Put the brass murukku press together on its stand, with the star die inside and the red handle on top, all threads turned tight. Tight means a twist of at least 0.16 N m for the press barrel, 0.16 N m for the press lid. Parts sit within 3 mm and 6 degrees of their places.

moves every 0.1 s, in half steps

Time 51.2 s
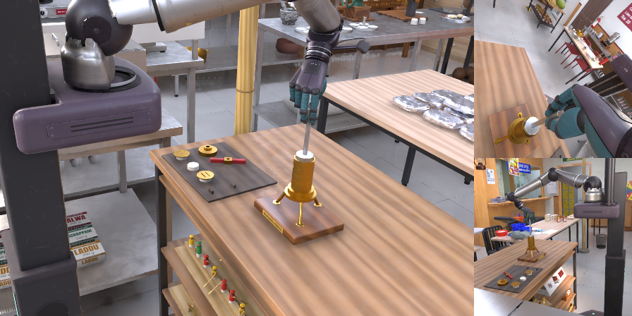C527 R550613533500600500462500407003t515537624i523553625m506557625r490543556l478542551e525525488

hold
hold
hold
hold
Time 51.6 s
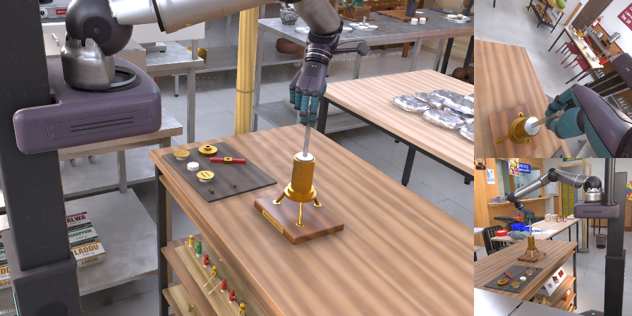C527 R550614533500600500462500407003t515537624i523553625m506557625r490543556l478542551e525526488

R496516498502496499500
R497536499502490499500
R497560499500486500500
R498570501500482500500t499510497
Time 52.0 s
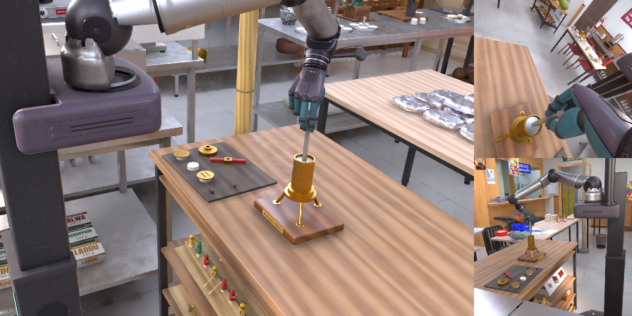C527 R550619533500600500466500406003t515537624i523553625m506557625r490543556l478542551e525528488

R498574501500482500500
R498572501500482500500
R497562499500484500500
R499548498500488500500
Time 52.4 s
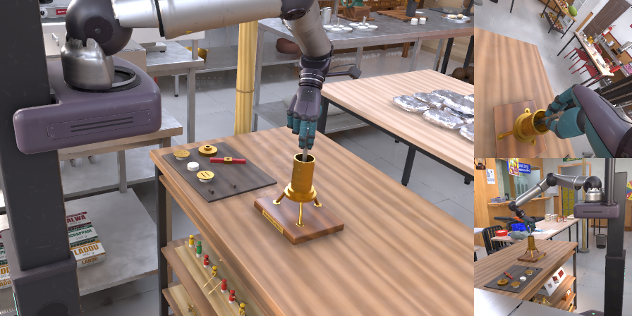C527 R550631534500600500476500403003t514537624i523553625m506557625r490543556l478542551e526534491

R497528499
R499512498502496499500
hold
hold
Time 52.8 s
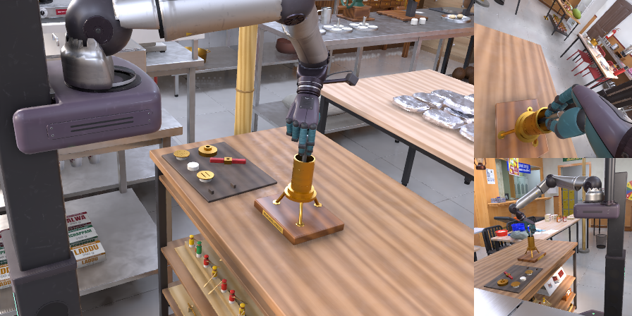C527 R550635534500600500479500402003t514537624i523553625m506557625r490543556l478542551e526536492

hold
Rt500508498i500497499m500495498
Rt500503499i500499499m500498499
R499498498t500499500i500501500m500501500
R499492498t500497500i500504500m500503500
R499472498500498500500t500495500i500505500m500505500
R497444499500496500500t500483499i500519500m500518499r500498504l500499501
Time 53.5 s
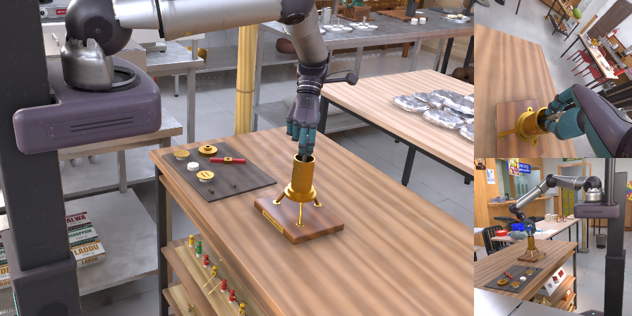C527 R550634534500600500479500402009t514534625i524556625m506560625r490543556l478542551e526536492

R490412507500486500500t501474500i500525501m500528500r500499503l501498505
R481394519500476500500t501472499i500530500m500527500r500498507l500499504
R459414551500464500500t500481500i500520500l500499503
R435452580500458500500t500491500m501507500r500500504l500500502
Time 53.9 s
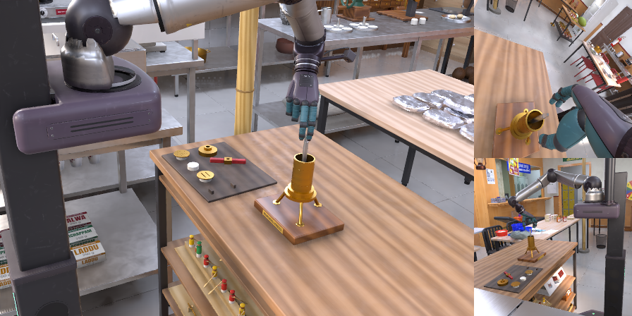C527 R548619537500600501490501401068t515505624i524587626m506589625r490541562l478540555e524525491

R419498603500454500500r500500502
R415526611499452498500r500500502l500500502
R417542607499450498500e476534592
R421548602500448500500r500500502l500500502
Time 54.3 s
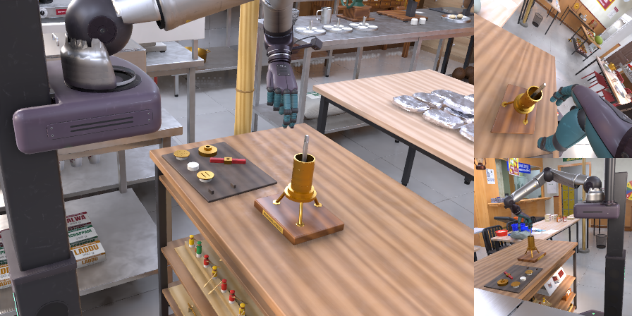C527 R535621554500600500517500401073t515503625i524590626m507591625r490541565l478540558e520526505

R424550595500448500500
R425550594500448500500l501500501
R427550593500448500500
R429548592502448499500l501499501
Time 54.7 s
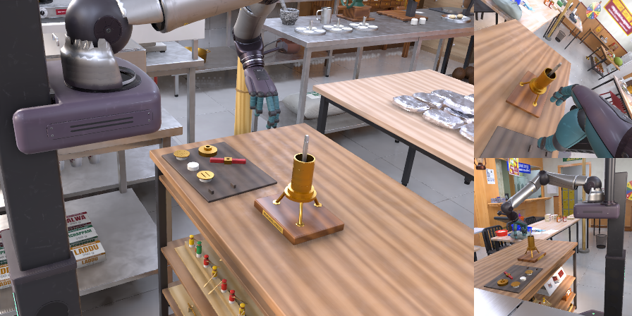C527 R523629570500600499545499410073t515503625i524590626m507591625r490541566l479540559e515532519

R429548589502448499500
R429546589502448499500
R429548589500448500500
R429548592501448502500
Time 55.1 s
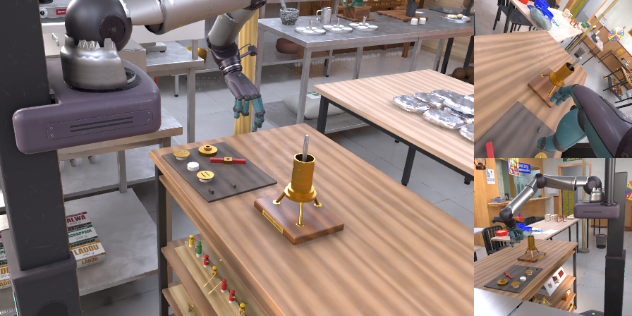C527 R512637585500600500569499427073t515503625i524590626m507591625r490541566l479539560e507538531

R427550593501448502500
R425550594503448501500
R423554598502448499500
R421560599502448499500
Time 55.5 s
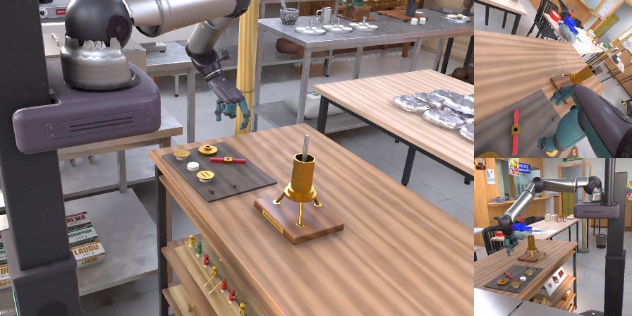C527 R500646601500600500587500450073t515503625i524590626m507591625r490541566l479539560e496545542

R423568598502450499500
R427576593502452499500
R437584579502458499500
R449586564502466499500
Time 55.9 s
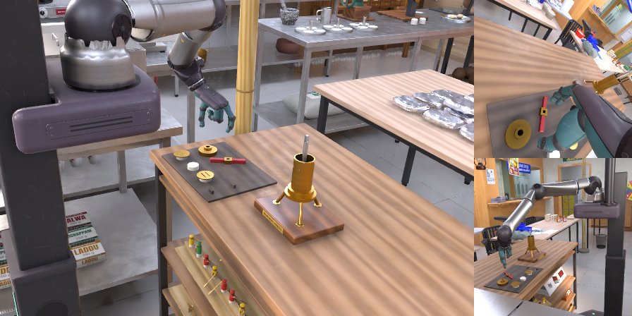C527 R488658617500600499597500475073t515503625i524590626m507591625r490541566l479539560e482556551

R467580541502474499500
R483568521502480499500
R494544506
hold
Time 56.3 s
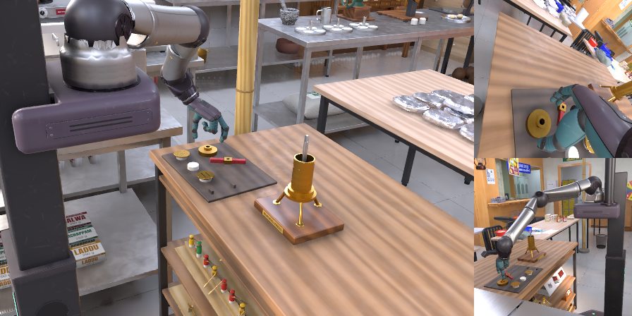C527 R483670622501600499599499488073t515503625i524590626m507591625r490541566l479539560e474567553

R499506498
hold
hold
hold
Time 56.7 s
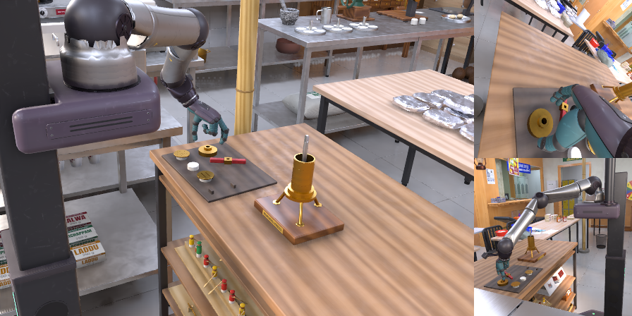C527 R483671622501600500599499489073t515503625i524590626m507591625r490541566l479539560e473567553

R498520497501500502500
R497540495
R497556495
R498554497
